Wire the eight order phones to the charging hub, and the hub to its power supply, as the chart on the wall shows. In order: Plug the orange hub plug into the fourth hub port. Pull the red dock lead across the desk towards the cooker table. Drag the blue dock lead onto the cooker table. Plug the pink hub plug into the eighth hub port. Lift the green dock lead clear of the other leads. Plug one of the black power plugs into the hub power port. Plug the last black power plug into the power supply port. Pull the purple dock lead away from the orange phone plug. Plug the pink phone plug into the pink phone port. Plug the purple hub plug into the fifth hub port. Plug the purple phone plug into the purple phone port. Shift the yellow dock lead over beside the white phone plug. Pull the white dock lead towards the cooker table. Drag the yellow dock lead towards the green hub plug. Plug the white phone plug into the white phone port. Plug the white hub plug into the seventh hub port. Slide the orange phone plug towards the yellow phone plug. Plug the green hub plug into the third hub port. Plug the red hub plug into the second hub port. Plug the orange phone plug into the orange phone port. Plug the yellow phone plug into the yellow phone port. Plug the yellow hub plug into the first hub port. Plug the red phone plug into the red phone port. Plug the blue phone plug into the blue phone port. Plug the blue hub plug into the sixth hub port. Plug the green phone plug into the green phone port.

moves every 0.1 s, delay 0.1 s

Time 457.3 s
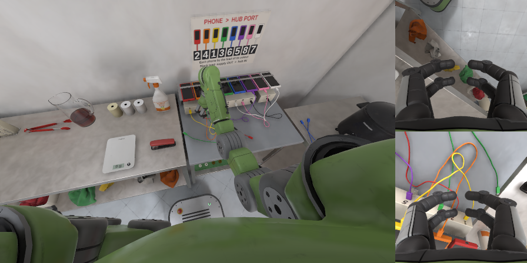C558 R517654375499600500427500431012t519486631i518514631m482514630r482486631e534614304 L359660238500600500446500416021t518518631i518482630m482481630r482519631e434616234

R554514489500465499500t500503500i500497500
R553514489500465500500t500505496i500491495m500491495r500509495
R553514490500465499500t500501500i500499500m500499500r500501500
R553515490500465499500t500504497i500493496m500493496r500507496
R554515490500465499500t500499502i500504502m500503502r500497502
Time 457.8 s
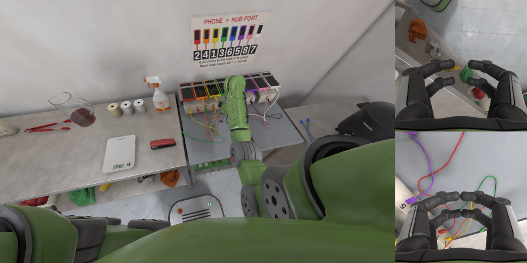C558 R542660371499600500478500402000t519491629i518506628m482507628r482493629e546616296 L359660238500600500446500416021t518518631i518482630m482481630r482519631e434616235

R553514490500466499500
R552514489500466499500
R552514489500465500500
R552514490500465500500
R553514490500464499500
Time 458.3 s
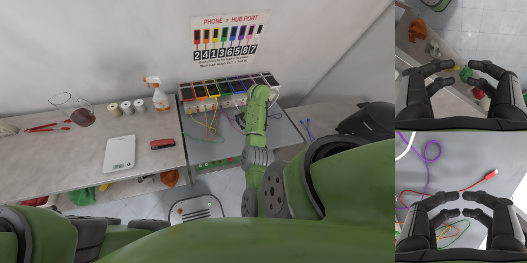C558 R574669365499600500547500412004t519490631i518510630m482510630r482490630e556617291 L359660239500600500446500416021t518518631i518482630m482481630r482519631e434616235

R550516490501465499500
R536520492501475499500
R522524495500487499500
R510525498500495499500
R501523498
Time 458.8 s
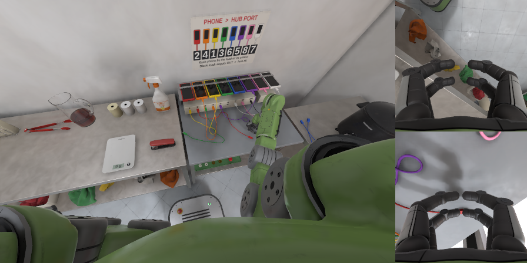C558 R593680361500600499581500441004t519490631i518510630m482510630r482490630e563618291 L359660239500600500446500416021t518518631i518482630m482481630r482519631e434616235

R494515491501506499500
R489506483501512500500e491507482
R486501479501514500500e489505479 Le500500500
R484500479500515500500
R481500480500518500500
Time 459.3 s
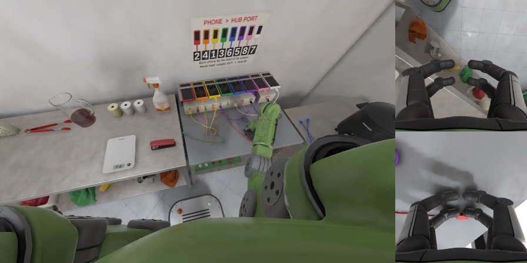C558 R588687355500600500570500429004t519490631i518510630m482510630r482490630e560623284 L359660239500600500446500416021t518518631i518482630m482481630r482519631e434616235

R479500482500521500500
R476501484499522500500
R476499486499521501500
R483492492
R492486499500500500500t500497500i500503500m500503500r500497500
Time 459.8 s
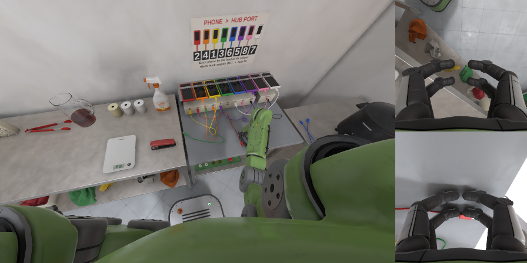C558 R577686346500600500540500408004t519490631i518510630m482510630r482490630e554626273 L359660239500600500446500416021t518518631i518482630m482481630r482519631e434616235

R494487504500482500500t500492500i500507500m500508500r500492500
R493491506499466501500
R491493507499458500500
R489493507500456500500
R489494506500456500500
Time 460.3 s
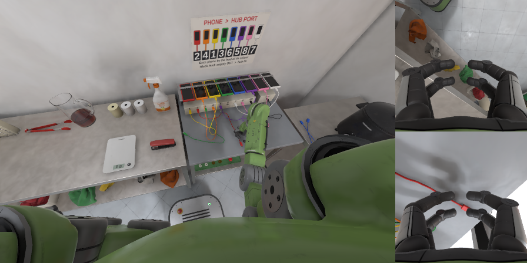C558 R572681349501600499579499438019t519482631i518517630m482517630r482483630e553623275 L359660239500600500446500416021t518518631i518482630m482481630r482519631e434616235

R489494506500456501500
R489494506500456501500
R490494506501459500500
R494497503501475500500
R498499501500491500500
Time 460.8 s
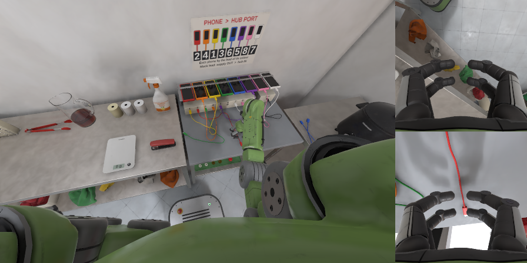C558 R566678353501600500599499511019t519482631i518517630m482518630r482482630e552619277 L359661239500600500446500416021t518518631i518482630m482481630r482519631e434616235

hold
hold
R506508489500498501500
R510517481500495501500
R508521483
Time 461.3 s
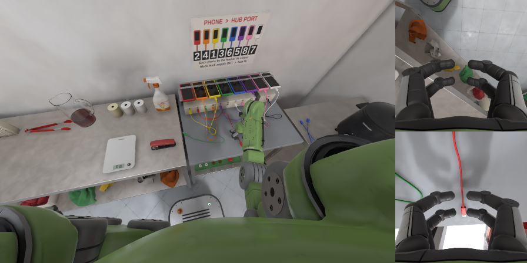C558 R568681350500600500599500517019t519482631i518517630m482518630r482482630e552619276 L359661239500600500446500416021t518518631i518482630m482481630r482519631e434616234

R504519491
R502512496
R501505497t500504500i500498500m500498500r500503500
Rt500506500i500496500m500495500r500505500
R501501498
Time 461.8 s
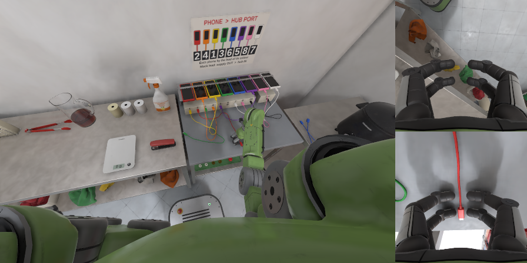C558 R569687347500600500598500519016t519484630i518516630m482517630r482484630e552622272 L359661239500600500446500416021t518518631i518482630m482481630r482519631e434616235

Rt500504500i500496500m500495500r500505500
Ri500496500m500495500r500505500
Rt500503500i500496500m500501500r500499500
Rt500503500i500496500m500501500r500499500
Rt500504500i500496500
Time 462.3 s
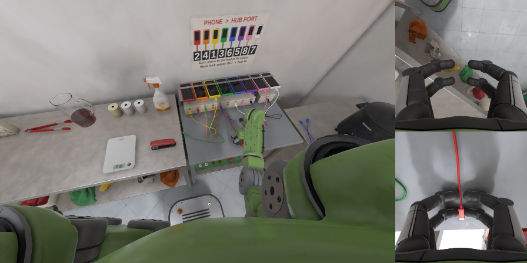C558 R569687347500600500598500519004t519490630i518510630m482513631r482487631e552622272 L359661239500600500446500416021t518518631i518482630m482481630r482519631e434616235

Ri500496500
Rt500503500i500496500
Rt500504500i500495500
Ri500495500
Rt500504497i500493496m500493497r500507497
Rt500513489i500479484m500479487r500521487
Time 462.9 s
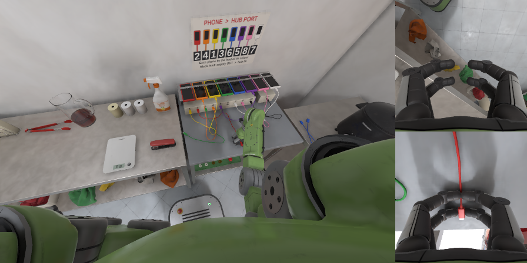C558 R569687347500600500598500519000t519493632i518507632m482514631r482486631e552622272 L359661239500600500446500416021t518518631i518482630m482481630r482519631e434616235

Rt500521480i500469470m500469474r500531474
Rt500524478i500466466m500467470r500533470
Rm500467471
Rt499523479i500467468r500533471
hold
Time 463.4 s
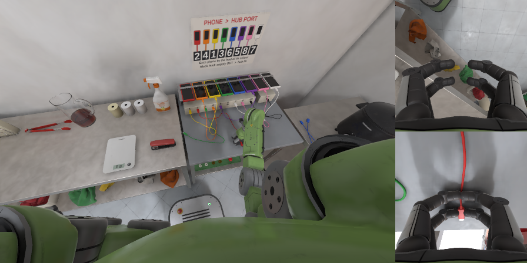C558 R569687347500600500598500519000t519494630i518506630m482512630r482488630e552622272 L359661239500600500446500416021t518518631i518482630m482481630r482519631e434616235

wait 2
R500499499
R500496499
R500484501
R499472503500502500500
R491469505500511500500
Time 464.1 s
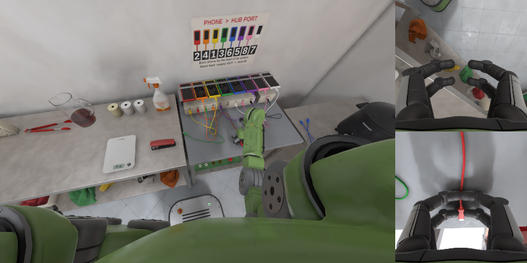C558 R569684347500600500598500519000t519494631i518506630m482512630r482488630e552621272 L359660239500600500446500416021t518518631i518482630m482481630r482519631e434616235

R482473508500522500500
R474478512500532500500
R468481514500540500500
R465483513500543500500
R464483511500543500500t500523479i500467467
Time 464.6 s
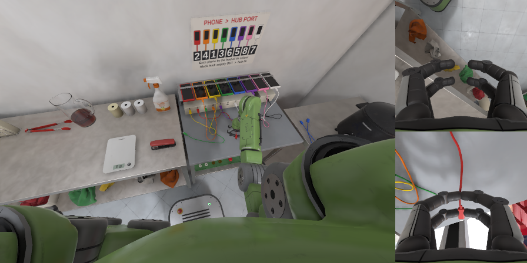C558 R558671352501600500596500473000t518494630i518506630m482512630r482488630e550618276 L359661239500600500446500416021t518518631i518482630m482481630r482519631e434616235

R462484508500544501500
R461486505500544501500
R459486503500544501500
R459486502500543501500r500534470
R459487502500543500500
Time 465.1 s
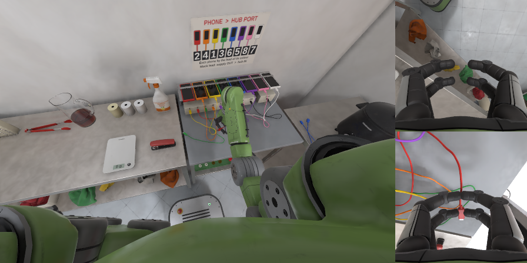C558 R537663356500600500547500412000t518494631i518506631m482512630r482488630e545619282 L359661239500600500446500416021t518518631i518482630m482481630r482519631e434616235

R459488504500544500500e486497514
R461488509500544501500i500466466e485491516 Le500501500
R464488513500543501500e484489521
R466488519500543501500e483490525
R468489524500544501500e481492530 Le499500500
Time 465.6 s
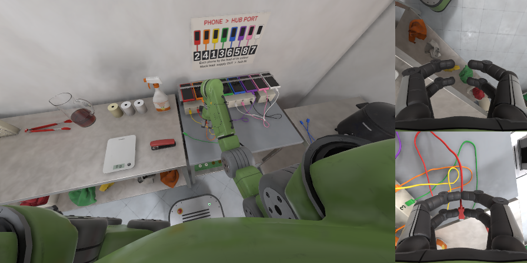C558 R515656360501600500468500405000t518494631i518506631m482512630r482488630e537616290 L359660239500600500446500416021t518518631i518482630m482481630r482519631e434617235

R469489528501544501500
R470489530501543500500
R473492530501543500500
R476497530501540501500
R482506530501525501500i500466465
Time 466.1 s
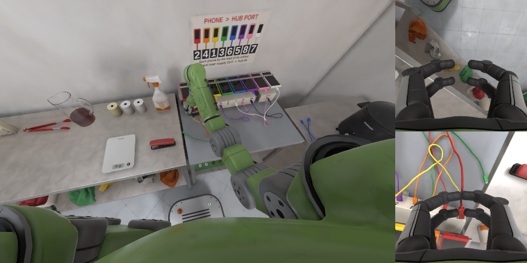C558 R498650375501600499409500458000t518494631i518506631m482512630r482488630e526609307 L359659238500600500446500416021t518518631i518482630m482481630r482519631e434615234

R488513527
R495510516
R500503506502500501500
hold
hold
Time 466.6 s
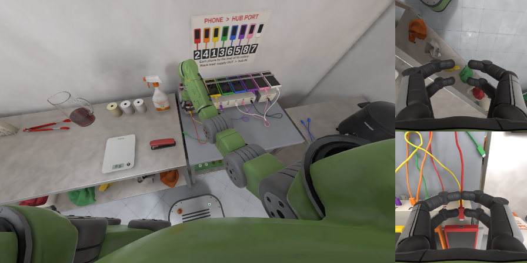C558 R492654386501600499402500479000t518494631i518506631m482512630r482488630e522605317 L359659238500600500446500416021t518518631i518482630m482481630r482519631e434615234

R502500499501500501500m500466470
hold
hold
hold
hold
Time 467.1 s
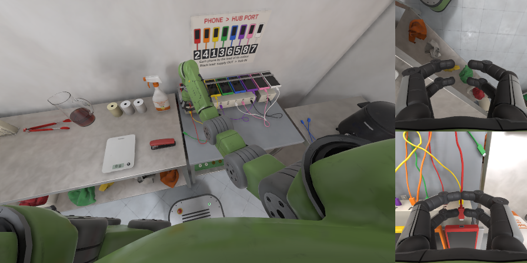C558 R492654386500600500402500479000t518494631i518506631m482512630r482488630e522606316 L359659238500600500446500416021t518518631i518482630m482481630r482519631e434615234

R500498504
R499498508
R499498508
R500499506
R501499503
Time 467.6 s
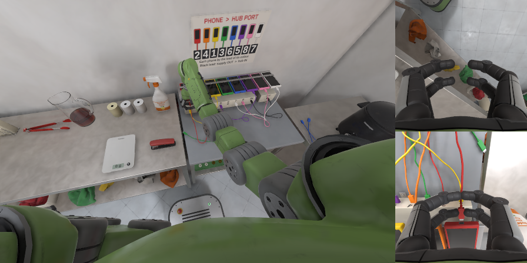C558 R491654389500600500402500479000t518494631i518506631m482512630r482488630e521604319 L359659238500600500446500416021t518518631i518482630m482481630r482519631e434615234

hold
hold
hold
hold
hold
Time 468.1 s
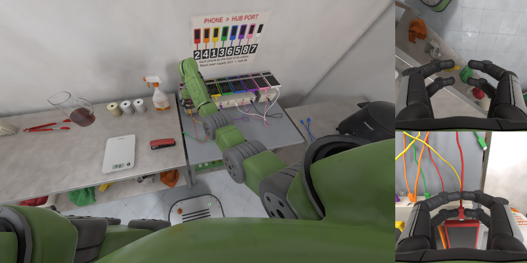C558 R491654390500600500402500479000t518494631i518506631m482512630r482488630e521603319 L359659238500600500446500416021t518518631i518482630m482481630r482519631e434615234

hold
R502499500
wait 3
R500499500
R499500502
R500500503
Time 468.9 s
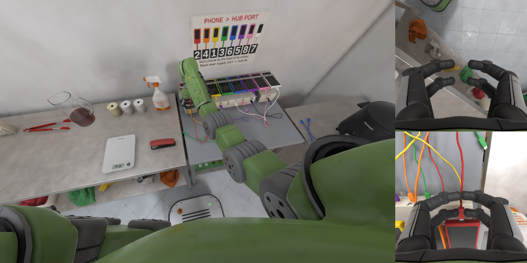C558 R491654390500600500402500479000t518494631i518506631m482512630r482488630e521603320 L359659238500600500446500416021t518518631i518482630m482481630r482519631e434615234

R500499504
hold
hold
hold
R501498504
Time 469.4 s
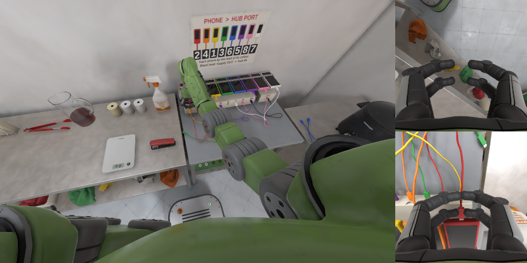C558 R490654392500600500402500479000t518494631i518506631m482512630r482488630e520601322 L359659239500600500446500416021t518518631i518482630m482481630r482519631e434615235

R500497506
R500497508
R500497509
R500497507
hold
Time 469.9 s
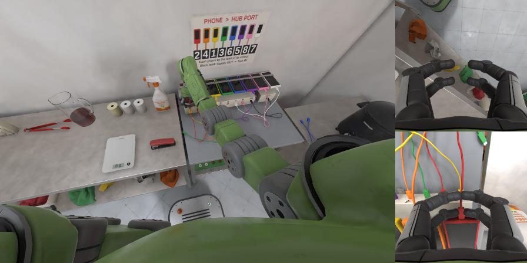C558 R490654394500600499402500479000t518494631i518506631m482512630r482488630e520599324 L359659239500600500446500416021t518518631i518482630m482481630r482519631e434615235

hold
R501496501
R502496498i500466466m500467470
Rt500516485i500474476m500474479r500527479
R501498498t500501495i500493492m500490493r500510493
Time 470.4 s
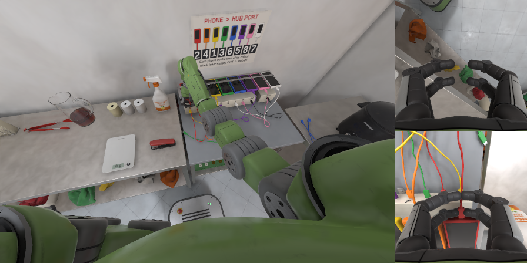C558 R491653392500600500402500479000t518494631i518506631m482512630r482488630e520600322 L359659238500600500446500416021t518518631i518482630m482481630r482519631e434615234

Rt500490500i500509499m500504500r500496500
Rt500489500i500512499m500506500r500494500
Rt500489502i500513501m500507500r500493500
Rt500496501i500506501m500505500r500496500
Rm500501500r500499500
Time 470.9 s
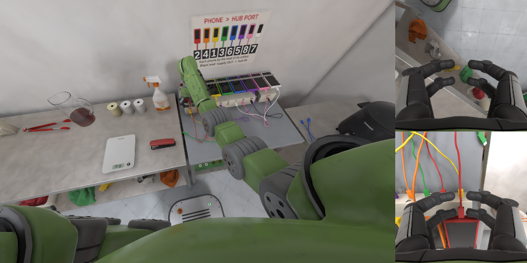C558 R490653392500600500402500479020t518482630i518518630m482517630r482482630e520600322 L359659238500600500446500416021t518518631i518482630m482481630r482519631e434615234

R502499499
Ri500499500
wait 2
R501499499
R501496497
R502491493
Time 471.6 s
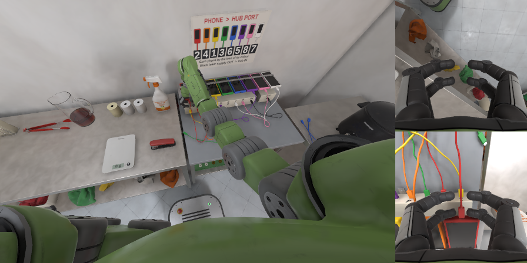C558 R491653392500600500402500479020t518482631i518517630m482518630r482482630e520600322 L359659238500600500446500416021t518518631i518482630m482481630r482519631e434615234

R505487484
R508485475
R517493467
R527501465
R535508470499501499500
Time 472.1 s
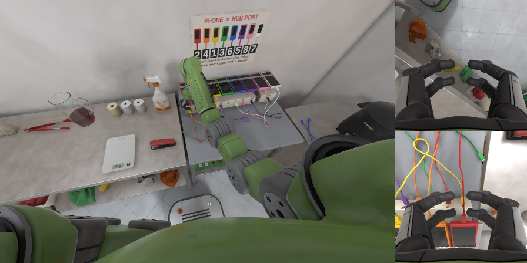C558 R496648381499600501402500479020t518482631i518517630m482518630r482482630e524607314 L360659238500600500446500416021t518518631i518482630m482481630r482519631e434615234

R539510476498502499500
R542510480
R542510482499501500500
R542511481499502500500
R542511480
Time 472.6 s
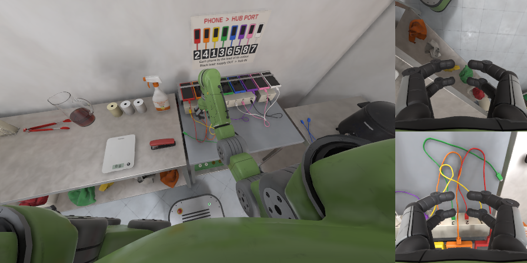C558 R516653369499600501402499482020t518482631i518517630m482518630r482482630e535616300 L359659238500600500446500416021t518518631i518482630m482481630r482519631e434615234

R542510481499502499500
R542510481
R541510481
R542511481499502499500
R542511481
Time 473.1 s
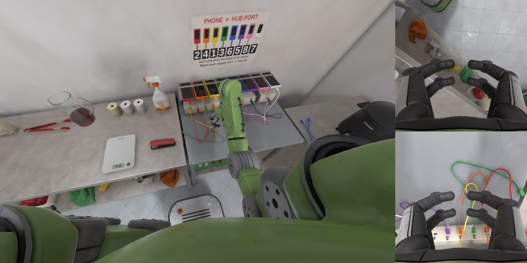C558 R538658359499600500401500484020t518482631i518517630m482518630r482482630e544622288 L359659239500600500446500416021t518518631i518482630m482481630r482519631e434615235

R541510481500502500500
R540510481
R541510481500502499500
R541510480
R541510481499501499500
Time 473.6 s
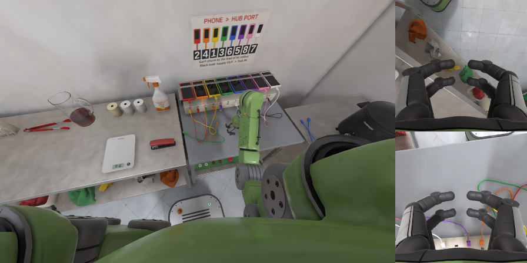C558 R560664349499600501401499488020t518482631i518517630m482518630r482482630e551626278 L359659239500600500446500416021t518518631i518482630m482481630r482519631e434615235

R540510481499502500500
R540510481
R538509482500501499500
R533508484500501499500
R519505490
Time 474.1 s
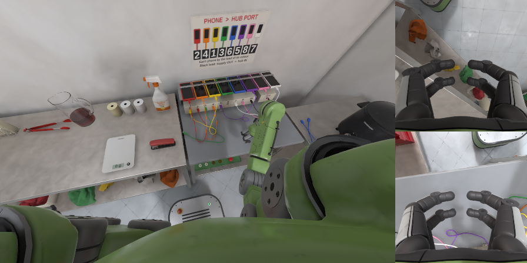C558 R580669340499600500400499490020t518482631i518517630m482518630r482482630e554628271 L359659239500600500446500416021t518518631i518482630m482481630r482519631e434615235

hold
hold
R500499500
hold
hold
B500498500
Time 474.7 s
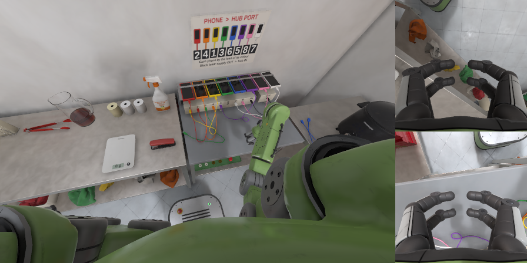C558 R584670338500600500400500491019t518482631i518517630m482518630r482482630e555629270 L359659239500600500446500416021t518518631i518482630m482481630r482519631e434615235

B501492500
B502483500
B503474500
B505466500
B506458500
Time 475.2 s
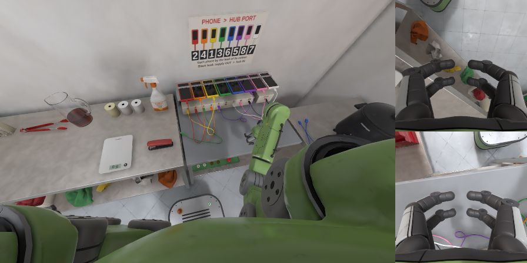C558 R585670339500600500400500491019t518482631i518517630m482518630r482482630e557629271 L360659239500600500446500416021t518518631i518482630m482481630r482519631e436615235

B506451501
B507445501
B508440500
R501500499 B508437500
B508435500
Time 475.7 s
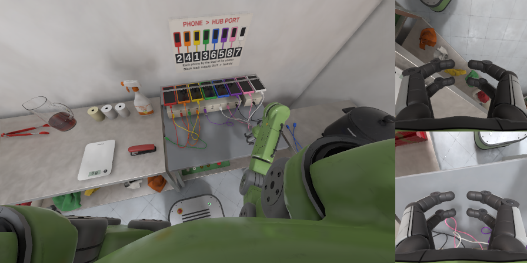C558 R584670339500600500400500491019t518482631i518517630m482518630r482482630e556629271 L360659239500600500446500416021t518518631i518482630m482481630r482519631e435615235

B509433500
B509433500
B508435501
B508438501
B508442500
